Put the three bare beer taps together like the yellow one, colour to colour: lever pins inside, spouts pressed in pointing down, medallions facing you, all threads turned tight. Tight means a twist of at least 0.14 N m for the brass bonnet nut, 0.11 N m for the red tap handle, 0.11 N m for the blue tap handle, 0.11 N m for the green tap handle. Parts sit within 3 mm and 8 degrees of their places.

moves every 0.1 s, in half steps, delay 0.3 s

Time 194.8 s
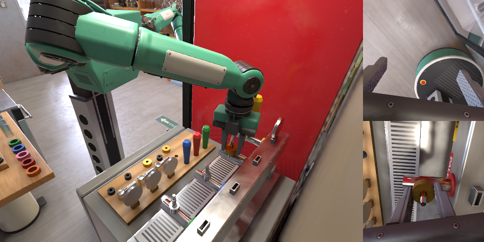C533 R534595360500600501584501445032e446511343 L511650561500600500502500400110e484529622

hold
hold
R496500499500500500512
hold
R497500500
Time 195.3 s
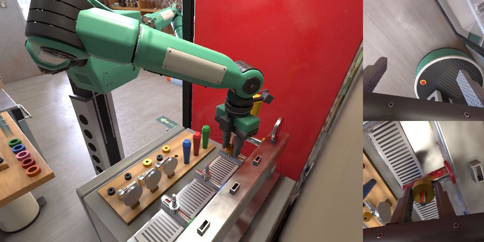C533 R534595360500600501555501417032e447509344 L511650561500600500502500400110e484529622

hold
R497498500500492500500
R497498500500454500500
R497498500500412500500
R496498499500392500500
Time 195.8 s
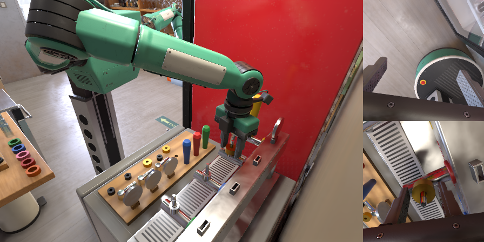C533 R534595360499600501556501417044e447509344 L511650561500600500502500400110e484529622

R497498497500390500500
R496500499500388500500
R497498500500388500500
R497498500500388500500
R499498499500390500500e503516497
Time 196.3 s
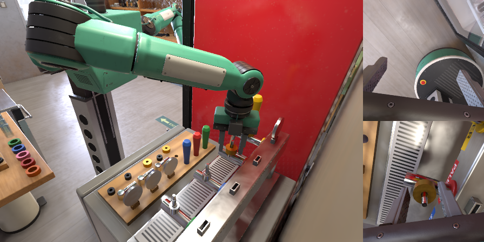C533 R533595360499600501599501487044e446514342 L511650561500600500502500400110e484529622

R497498500500390500500
R497498500500388500500
R496498499501388501500
R497498497500390500500e500512497
R497500500500390500500
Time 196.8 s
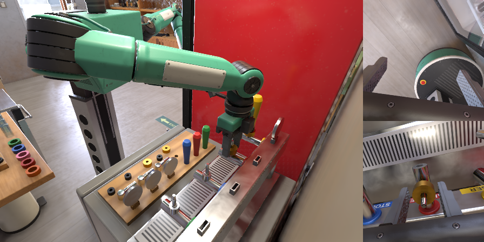C533 R534595361499600501560500580044e445518340 L511650561500600500502500400110e484529622

R497498500500388500500
R497498500500388500500
R497498500501390501500
R497498500501390501500e503512500
R499498499500388500500
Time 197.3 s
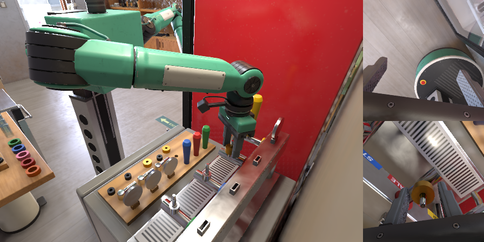C533 R534595360499600500461500592044e445522338 L511650561500600500502500400110e484529622

R497498500500388500500
R496500499501390501500
R496498499501390501500e503510500
R499498499500388500500
R497498500501388499500
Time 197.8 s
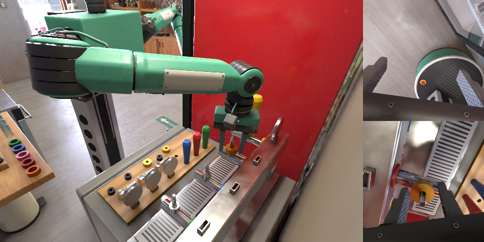C533 R534595361499600500401499513044e444526338 L511650561500600500502500400110e484529622

R497500500500396500500
R496500499500434500500
R497498500
hold
R497498500500500500460
